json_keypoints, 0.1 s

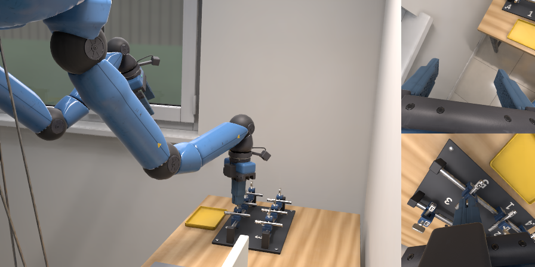R 609 -356 113, -1 0 -100, 46 89 0, 3. L 687 19 359, 54 -18 -82, -77 -49 -41, 94. Camera -727 -935 610, 86 46 -20, 48 -88 3
{"right": {"points": [609.9, -356.1, 232.6, 604.0, -366.5, 112.6, 614.5, -346.1, 112.5]}, "left": {"points": [622.0, 40.7, 457.7, 643.4, -8.5, 336.1, 731.3, 47.4, 382.5]}}

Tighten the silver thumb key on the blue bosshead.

{"right": {"points": [610.4, -355.5, 232.3, 605.2, -364.7, 112.4, 614.5, -346.8, 112.3]}, "left": {"points": [622.4, 40.6, 457.3, 643.8, -8.6, 335.8, 731.7, 47.4, 382.0]}}
